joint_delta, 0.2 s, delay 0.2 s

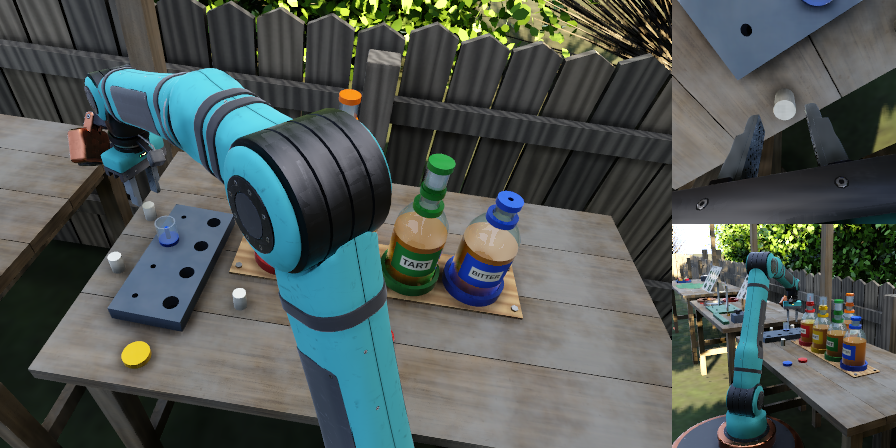R joints -29 19 91 0 70 -22, 731 377 72, 0 0 -100, -79 62 0, 40. Camera -23 169 691, 70 -19 -69, -18 -98 9

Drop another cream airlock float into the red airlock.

R500503500501494500500
